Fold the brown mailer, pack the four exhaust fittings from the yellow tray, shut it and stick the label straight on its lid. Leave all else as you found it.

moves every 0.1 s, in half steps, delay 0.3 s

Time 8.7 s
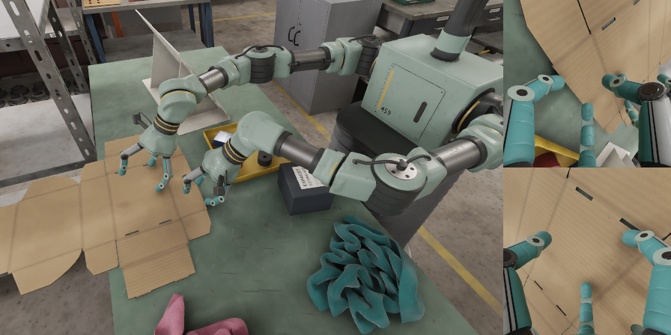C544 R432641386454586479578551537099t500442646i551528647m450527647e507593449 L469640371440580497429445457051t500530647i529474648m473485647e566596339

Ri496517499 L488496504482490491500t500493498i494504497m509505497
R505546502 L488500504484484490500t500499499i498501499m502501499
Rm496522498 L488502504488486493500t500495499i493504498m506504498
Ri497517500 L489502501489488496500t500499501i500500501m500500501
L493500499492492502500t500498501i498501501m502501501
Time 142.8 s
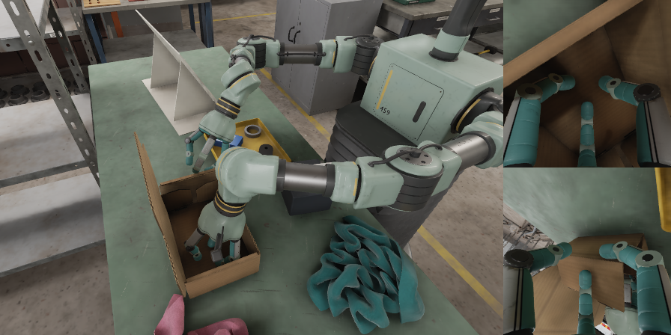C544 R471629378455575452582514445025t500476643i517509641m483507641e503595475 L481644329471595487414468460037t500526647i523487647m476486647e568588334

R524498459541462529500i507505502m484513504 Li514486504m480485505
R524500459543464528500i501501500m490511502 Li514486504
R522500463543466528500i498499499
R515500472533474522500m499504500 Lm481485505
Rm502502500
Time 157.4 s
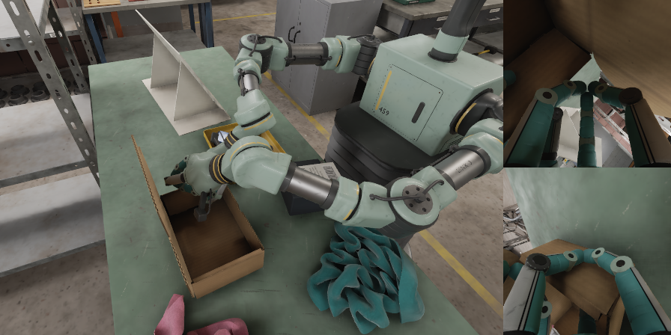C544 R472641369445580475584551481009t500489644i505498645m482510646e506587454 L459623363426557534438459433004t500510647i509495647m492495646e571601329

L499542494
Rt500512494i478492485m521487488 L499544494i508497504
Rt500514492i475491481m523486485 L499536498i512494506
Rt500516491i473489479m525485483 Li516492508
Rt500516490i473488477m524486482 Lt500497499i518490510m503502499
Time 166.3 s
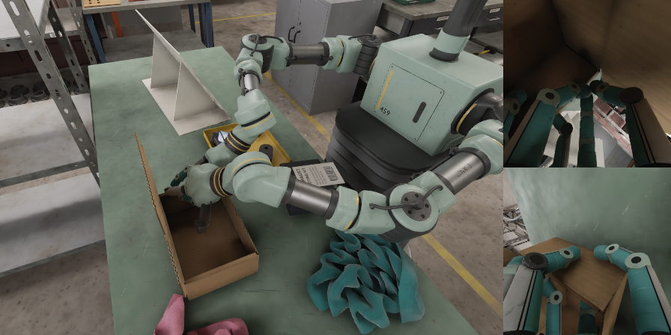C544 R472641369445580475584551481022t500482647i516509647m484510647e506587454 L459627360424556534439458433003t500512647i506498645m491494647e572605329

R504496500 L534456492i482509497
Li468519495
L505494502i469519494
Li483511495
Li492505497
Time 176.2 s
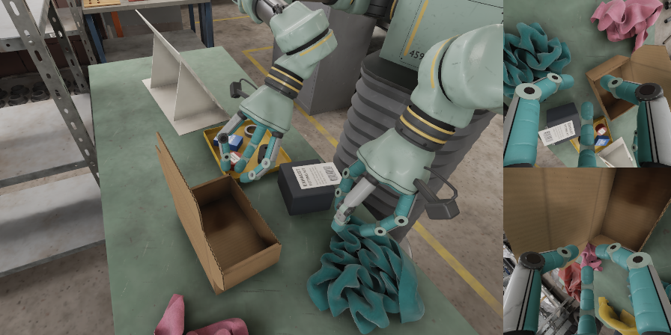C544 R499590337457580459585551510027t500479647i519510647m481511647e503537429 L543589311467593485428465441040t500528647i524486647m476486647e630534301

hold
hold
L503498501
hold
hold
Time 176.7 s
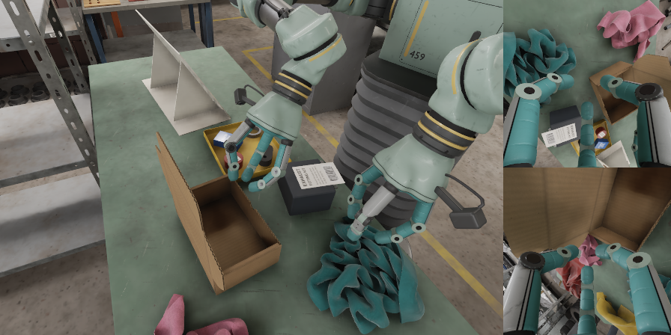C544 R500590336457580458585551511027t500479647i518510647m481511647e503538427 L544589311468593484428465440040t500528647i524486647m476486647e632534301

hold
R500500509i500501500
R495514540505496497500t500491500i508505500m493504500
R490528579513490496500t500483500i515509500m485508500
R484540608519486493500t500477500i520512500m480511500
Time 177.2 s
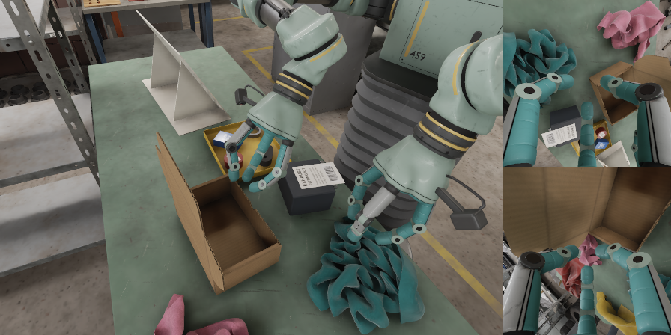C544 R500590336457580458585551511027t500479647i518510647m481511647e503538427 L544589310468593484428465440040t500528647i524486647m476486647e631534301

R483546622521484492500
R482548625520484490500
R483548624520484490500
R483548622521484492500
R483548620521484492500
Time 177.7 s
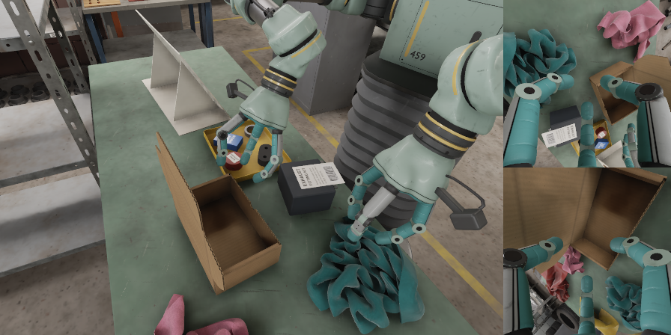C544 R498597352463585463586547522071t500456647i537522647m463521647e498539439 L544589310468593484428465440040t500528647i524486647m476486647e632534301

R483548620522486491500
R483546620522486491500
R484548622522486491500e499510592
R484546622521484492500e503510588
R484548622521484492500e507512586
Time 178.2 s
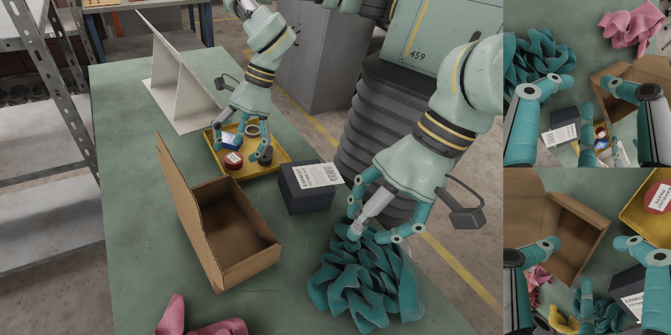C544 R494608377472592472585537538075t500454647i539523647m461522647e494543460 L544589311468593484428465440040t500528647i524486647m476486647e631534301

R483546620521484492500e510512582
R483548620521484492500e513514581
R483548620521484492500e516514577
R483548620521486492500e518512572
R487546614521486492500
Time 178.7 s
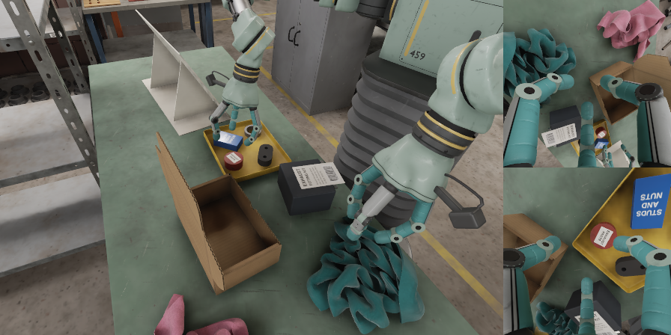C544 R490619403481597483582526552075t500454647i539523647m461522647e495545479 L544589311468593484428465440040t500528647i524486647m476486647e631534301

R492530582
R497516544
hold
hold
hold
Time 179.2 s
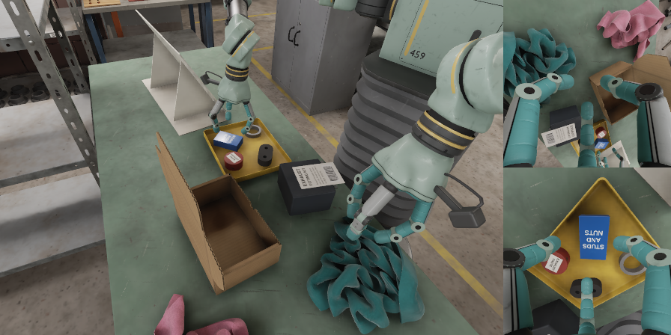C544 R487628425487599494577514562075t500454647i539523647m461522647e499548496 L544589311468593484428465440040t500528647i524486647m476486647e631534301

hold
hold
hold
hold
R504496500
hold
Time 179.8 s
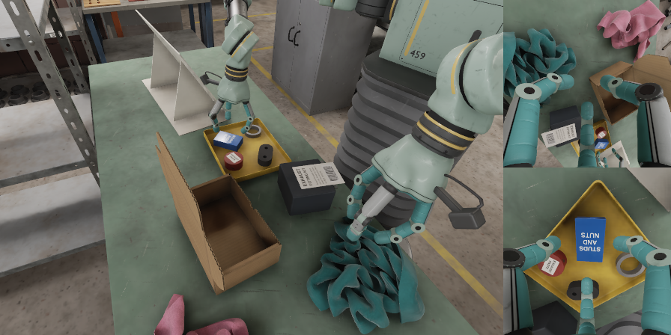C544 R487628426487599495577514562075t500454647i539523647m461522647e499548496 L544589311468593484428465440040t500528647i524486647m476486647e631534301

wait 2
R504534500
R507568501
R507588501
R504576500
R504548500
hold
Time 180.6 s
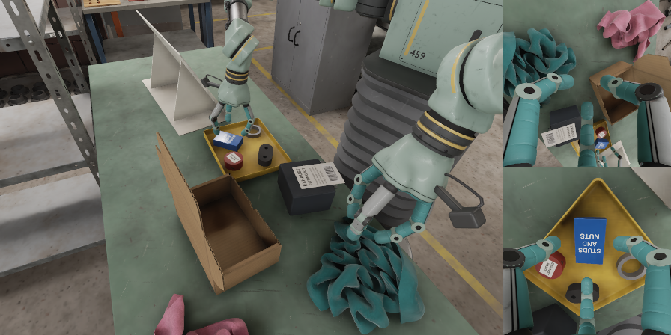C544 R488633425487599495577514562075t500454647i539523647m461522647e499550495 L544589311468593484428465440040t500528647i524486647m476486647e631534301

hold
R503498501
Rm499501500
Rt500505500i496497500m505498500
Rm505498500
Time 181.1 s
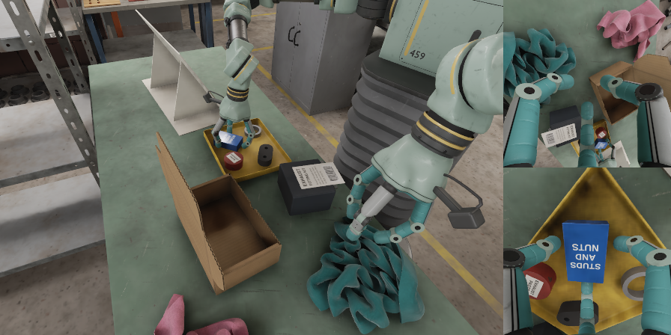C544 R488643425487599495577514562075t500454647i539523647m461522647e498555493 L544589311468593484428465440040t500528647i524486647m476486647e631534301

Rt500505500i496497500
Rt500505500i495497500m505497500
Rt500505500i495497500m505497500
Rt500505500i495497500m505497500
Rt500506500i495497500m499500500
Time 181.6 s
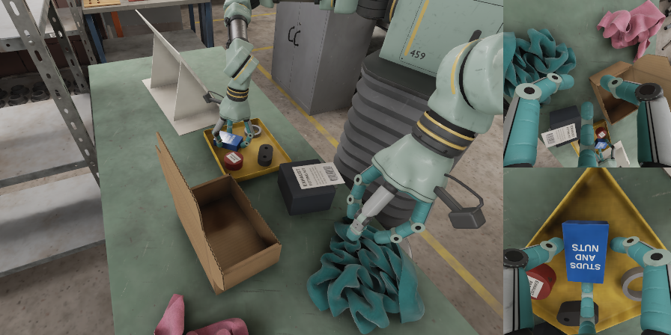C544 R488643426487599494577514562065t500460647i535520647m465520647e498555493 L544589311468593484428465440040t500528647i524486647m476486647e631534301

Rt500502499i498499499m502498499
Rt500507498i491495497m510494497
Rt500513496i484490494m518489494
Rt500517495i479488492m521488492
hold
Ri481488493m519489493
hold
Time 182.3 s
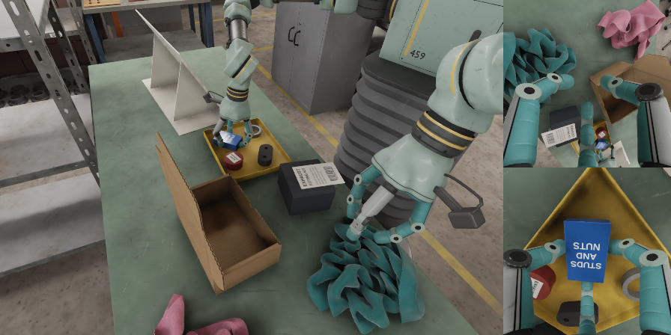C544 R488643426487599495577514562054t500464646i530518646m470518646e498555493 L544589311468593484428465440040t500528647i524486647m476486647e631534301

hold
R502466499
R502438499
R502412499
R502408495
R489412465e492458470
R470422430502498499500
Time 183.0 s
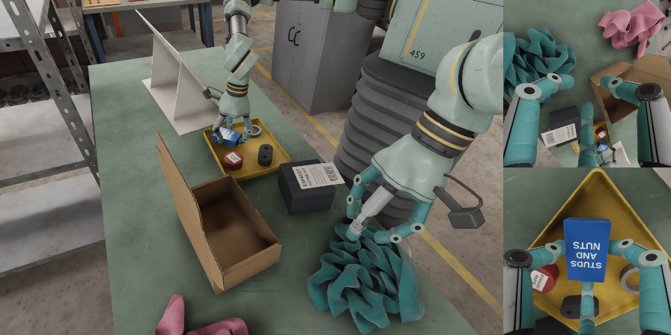C544 R488638426487599494577514562054t500465646i530518646m470518646e499553494 L544589311468593484428465440040t500528647i524486647m476486647e631534301

R457428403502496499500
R452432390500494500500
R459434382
R470442381498494501500
R487450375501494502500
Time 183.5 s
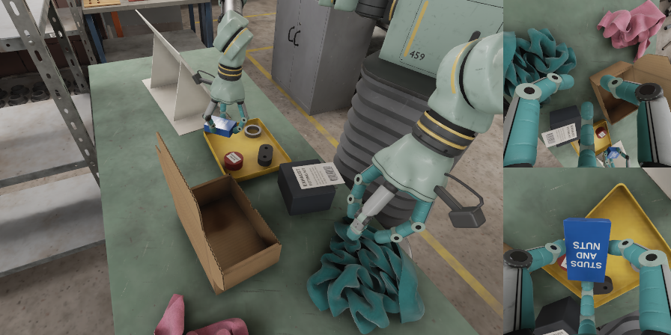C544 R483622415487599495577513563054t500465646i530518646m470518646e497546488 L544589311468593484428465440040t500528647i524486647m476486647e631534301

R503462371501494502500
R524476368500494500500i482487492m518489493
R538490370498494501500
R551500372498494501500
R559504375
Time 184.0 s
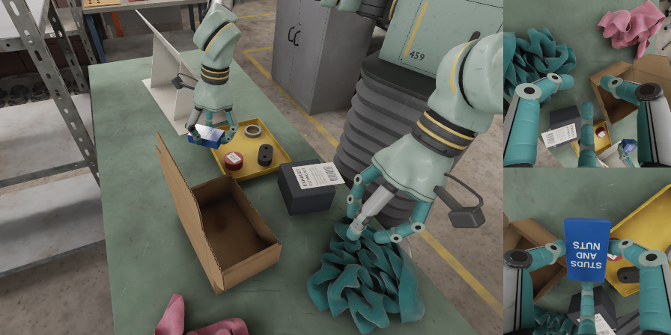C544 R478612387488599494574513567054t500465646i530517646m470518646e495540459 L544589311468593484428465440040t500528647i524486647m476486647e631534301

R562506378498494501500
R561508385
R544504418
hold
hold
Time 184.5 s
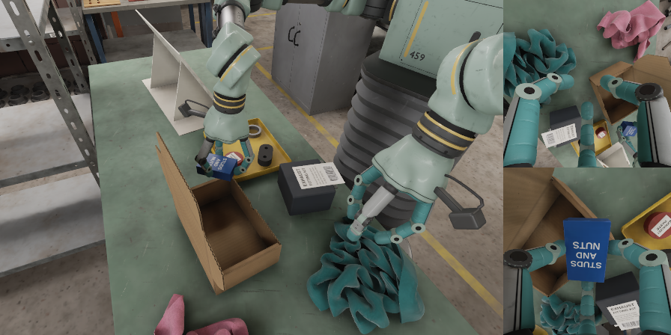C544 R489613361488599493571513569054t500465646i530517646m470518646e500541434 L544589310468593484428465440040t500528647i524486647m476486647e631534301

R503496501
hold
hold
hold
R486534494
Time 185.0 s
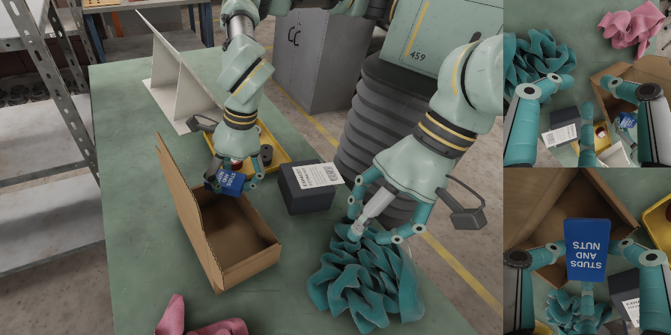C544 R492614355488599493571514569054t500465646i530517646m470518646e502542429 L544589310468593484428465440040t500528647i524486647m476486647e632534301

R472572489
R469602486500498500500
R474606488t500516495i482487493m517488494
R483594493
R489582496
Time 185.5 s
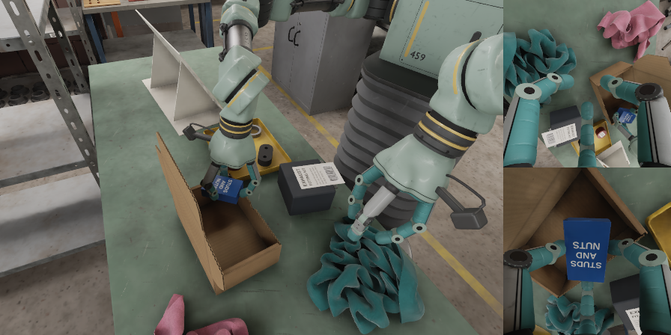C544 R489620354488599493571513570054t500465646i530517646m470518646e502545427 L545589310468593484428465440040t500528647i524486647m476486647e632534301

R495566498
R497556499
R498536501
Rt500512496i487490495m513491495
Rt500504499i495496499m505497499
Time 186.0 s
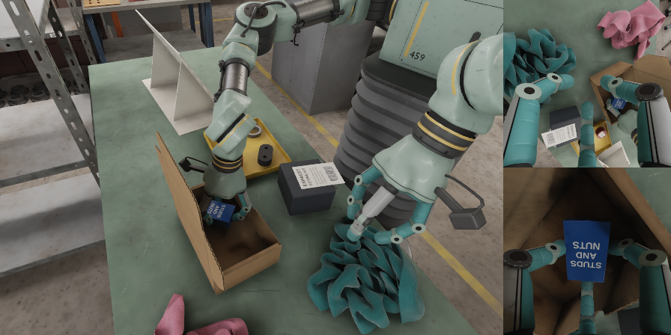C544 R486639352488599493570513570054t500465646i530517646m470517646e504558423 L544589310468593484428465440040t500528647i524486647m476486647e632534301

Rt500499500i501500500m499500500
Rt500498500i502501500m498501500
Rt500497500i502502500m497502500
Rt500497500i503502500m496502500
Rt500494500i506504500m494503500
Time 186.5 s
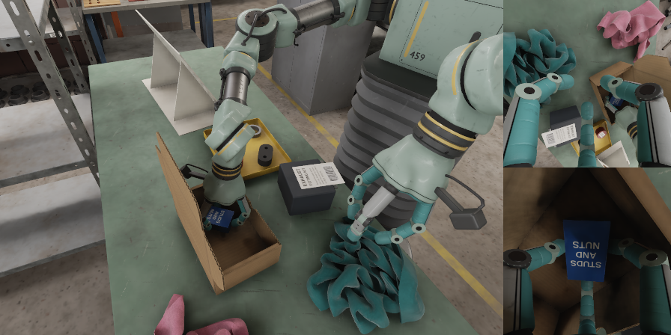C544 R485643351488599493570514570058t500462647i532518647m469518646e505562422 L544589310468593484428465440040t500528647i524486647m476486647e632534301

R501498502t500496500i505503500m495503500
Rt500497500
hold
hold
hold
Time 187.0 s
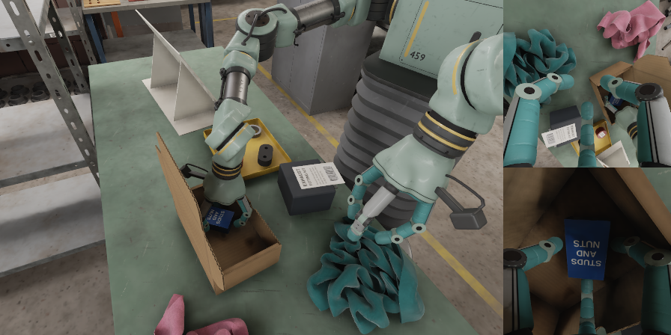C544 R485643351488599493570514570070t500457647i537521647m463521646e505562422 L544589310468593484428465440040t500528647i524486647m476486647e632534301

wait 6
R502496504
hold
hold
R505464506
R511432508
R516404510
R520398513
R521396514
R524402522500498500500t500504500i496498500m503498500
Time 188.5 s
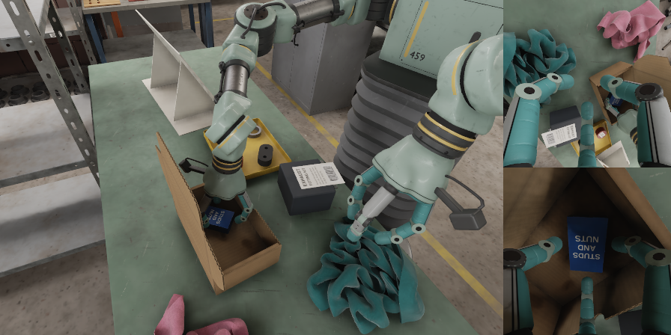C544 R486637352488599493570514570071t500456647i538522647m462522646e504559423 L544589310468593484428465440040t500528647i524486647m476486647e632534301

R535436552501486502500t500503500
R548476588502474504500t500508499i490494498m510494499
R557508619503464505500t500502500i498498500m502499500
R560518631504458507500t500508499i491495498m509495498
R564522633504456507500t500499501i503502501m498501501
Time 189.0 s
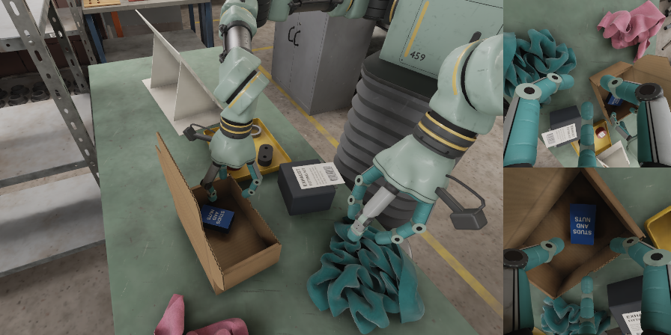C544 R491619357487599492567515573065t500459647i535520647m465520646e501546429 L544589310468593484428465440040t500528647i524486647m476486647e632534301

R563522632504456507500
R565522631503456505500e488496597
R565522631503456505500t500498500e492496597
R565522631503456505500m499501500e498498595
R561520624504458507500e501510591
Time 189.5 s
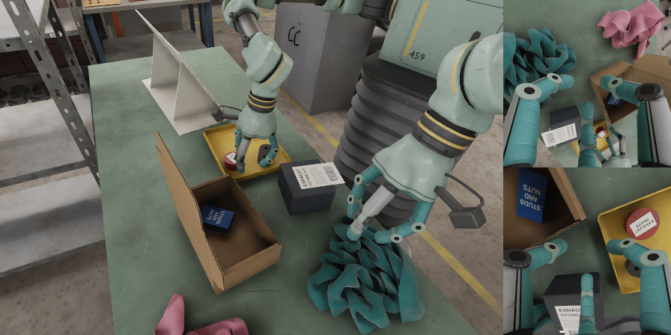C544 R504624386484598489540516590060t500462647i533519647m467519647e495544456 L544589311468593484428465440040t500528647i524486647m476486647e631534301

R544514590504470504500e502506562
Re501508533
hold
hold
hold
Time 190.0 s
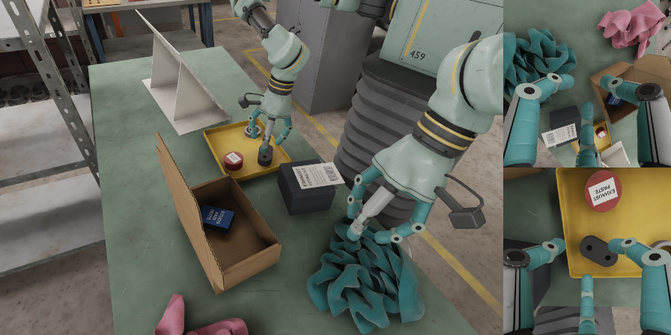C544 R514627407483598487515516598062t500461647i533520647m467520647e494544473 L544589311468593484428465440040t500528647i524486647m476486647e631534301

hold
hold
R503534505500496500500
R504568507500492500500
R504588507
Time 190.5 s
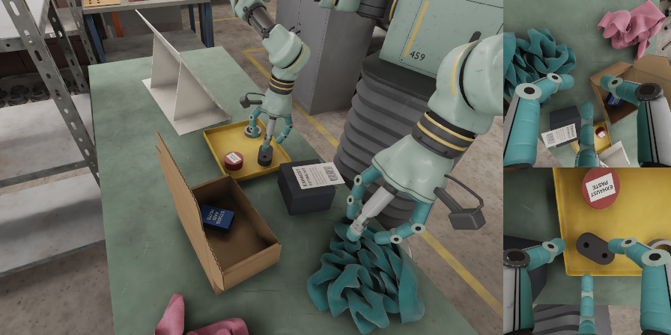C544 R514628407484598487515515598062t500461647i533519647m467520647e494544473 L544589311468593484428465440040t500528647i524486647m476486647e631534301

R503578505e498546487
R504550503
hold
hold
hold
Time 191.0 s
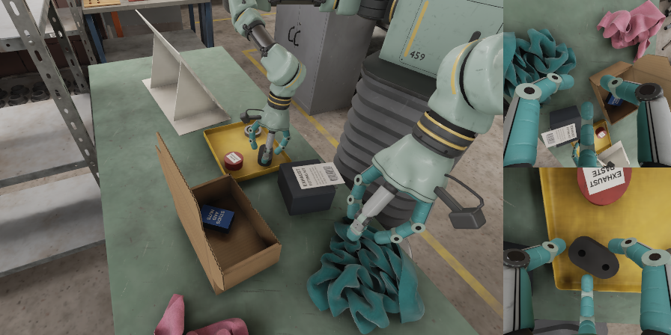C544 R514642408484598487511515598062t500461647i533520647m467520647e494553472 L544589310468593484428465440040t500528647i524486647m476486647e631534301

Rt500505500i496498500m503498500
Ri496497500m504497500
Rt500506500i496497500m504497500
Rt500501500i496497500m504497500
Rt500499500i495498500m504498500
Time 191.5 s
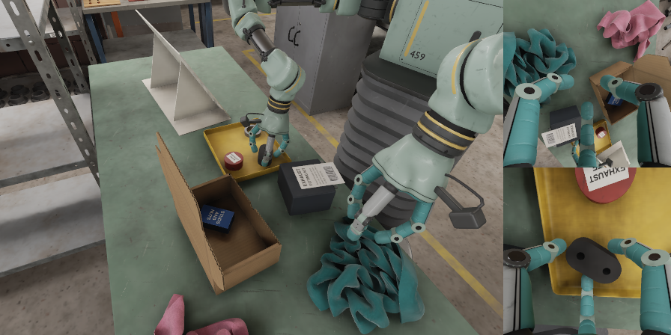C544 R515643408485598487511515598057t500463647i532519647m469518647e494553471 L544589311468593484428465440040t500528647i524486647m476486647e631534301

Ri495498500m501500500
Rt500507498i493496498m507496498
Rt500514496i486492494m514492494
Rt500518494i480489491m520489491
hold
Rt500515495
Rm519490492
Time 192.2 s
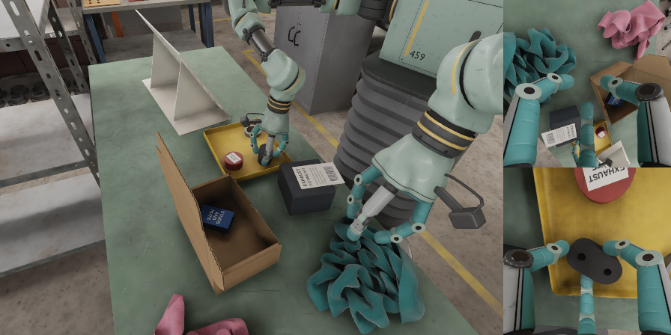C544 R515643408484598487511515598046t500467646i527515646m474515646e494553471 L544589311468593484428465440040t500528647i524486647m476486647e631534301

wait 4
R502496499
hold
hold
R502468499
R502440499
R502414499
R497408499m520491492
R463418489500504500500
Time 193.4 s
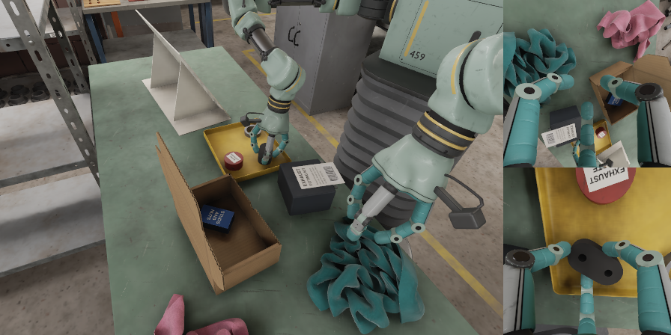C544 R514641408484598487511515598045t500469646i526515646m474515646e494553471 L544589311468593484428465440040t500528647i524486647m476486647e631534301

R423430476500508500500
R389438466499512498500e504462504
R377442458497514499500e503466496
R375442455497516499500e502468481
R382444447498516501500
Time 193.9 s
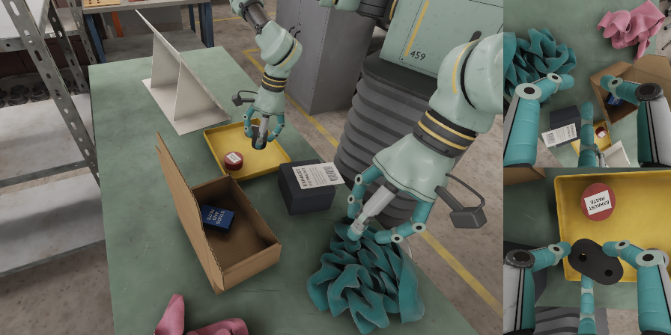C544 R507625406484598487514515598045t500469646i527515646m475515646e495543475 L544589311468593484428465440040t500528647i524486647m476486647e631534301

R401446426498518501500
R426454405498518501500
R468466382497518499500
R507482369497518499500
R539494367498518501500i481491492
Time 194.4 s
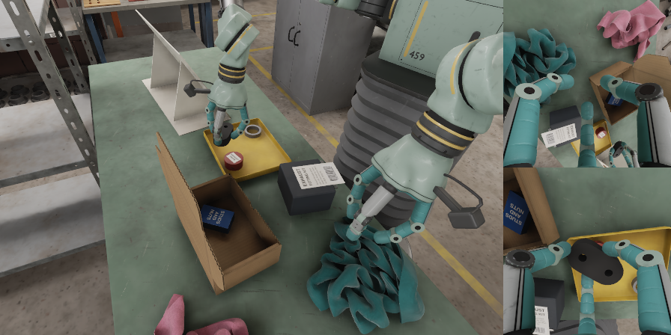C544 R481613392483598488526516595045t500469646i527515646m475515646e495536468 L544589311468593484428465440040t500528647i524486647m476486647e631534301

R555500368498516501500
R563502371498516501500
R566504371497514499500
R566504371497514499500
R564506372497514499500
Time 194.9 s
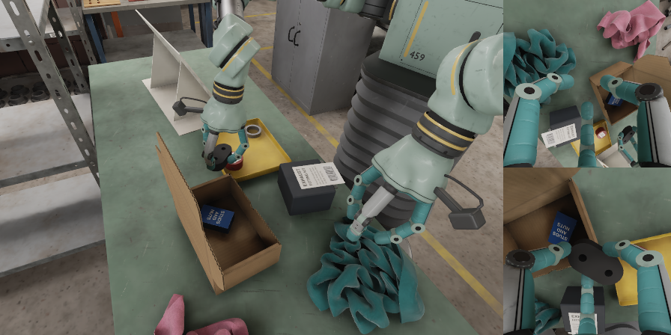C544 R485612368483598489537517592045t500469646i526516646m475515646e497536446 L544589310468593484428465440040t500528647i524486647m476486647e631534301

R564504372498514501500
R561504380498514501500
R546502413
hold
R510498488498502501500
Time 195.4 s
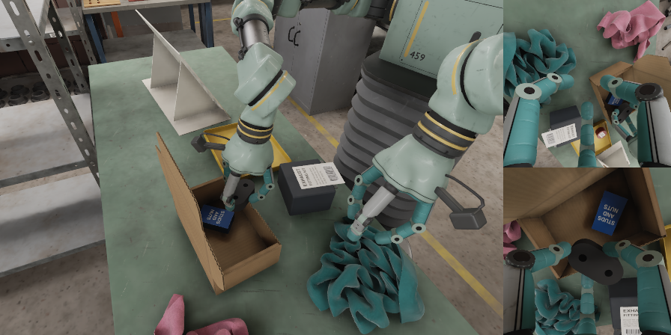C544 R499613339482598490547517587045t500469646i526516646m475515646e510540414 L544589310468593484428465440040t500528647i524486647m476486647e631534301

hold
hold
hold
Rm520491491
hold
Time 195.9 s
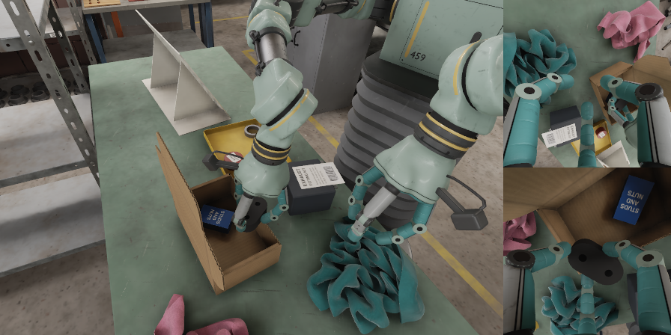C544 R502614333482598490549518585045t500469646i526516646m475515646e514542408 L544589310468593484428465440040t500528647i524486647m476486647e632534301

R500498504
hold
hold
R485532496
R473568486
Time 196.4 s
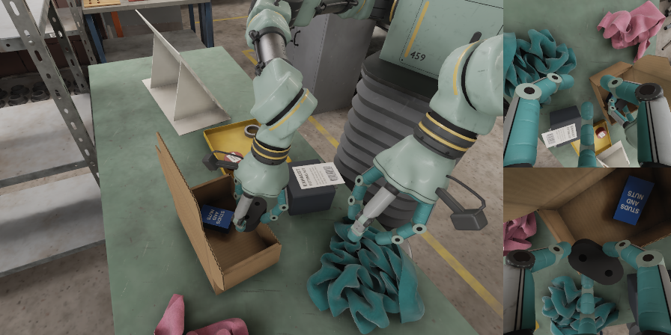C544 R502614332482598490549518585045t500469646i526516646m475515646e514542408 L545589310468593484428465440040t500528647i524486647m476486647e632534301

R470598484
R476602487
R483592493
R490580498
R494566501
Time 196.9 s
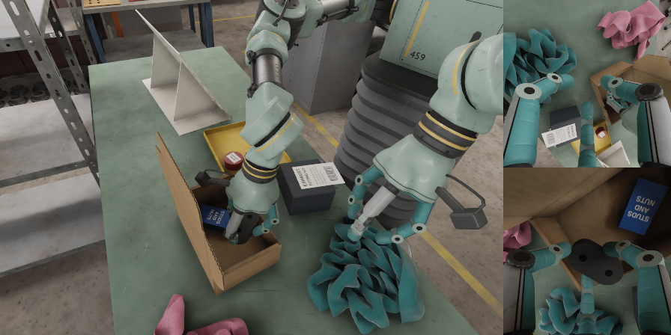C544 R498625330482598490549518585045t500469646i526516646m475515646e516548406 L544589310468593484428465440040t500528647i524486647m476486647e632534301

R496554502
R498534501
R499516503t500510497i485493495m516494494
Rt500503499i495498498m506498498
Rt500499500i501500500m499500500
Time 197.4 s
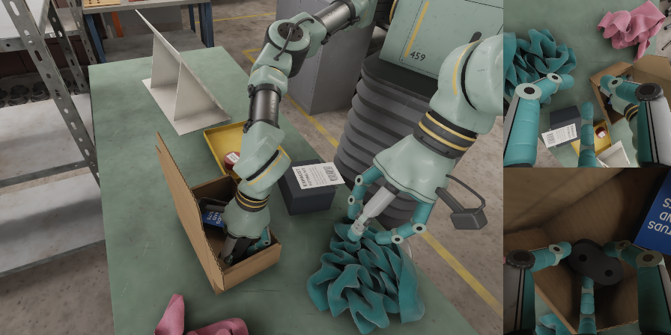C544 R495641329482598490549518585045t500469646i526516646m475515646e521562402 L545589310468593484428465440040t500528647i524486647m476486647e632534301

Rt500498500i501501500m498501500
Rt500497500i502501500m497501500
Rt500497500i502501500
Ri502501500m498501500
Rm498501500
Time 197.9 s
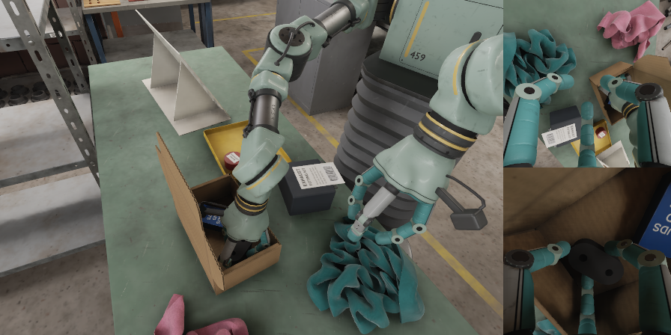C544 R495642329482598490549518585050t500467646i529517647m472517646e521563401 L544589310468593484428465440040t500528647i524486647m476486647e632534301

Rt500499500i501501500m498501500
Ri501500500m498501500
hold
Rt500499500i501500500
Rm499500500
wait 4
R503496505
hold
R503496505
hold
hold
R506464508
R512432510
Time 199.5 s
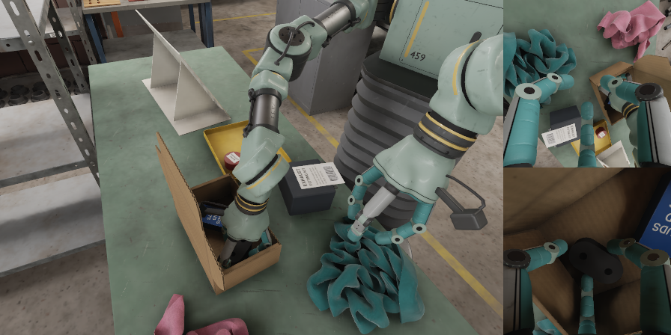C544 R495642329482598490549518585058t500463646i532518647m468519646e521563402 L544589310468593484428465440040t500528647i524486647m476486647e632534301

R515402513
R519396515
R521396516
R520402522499504498500t500495500i504502500m496502500
R512434552496522496500
R499472588493542495500
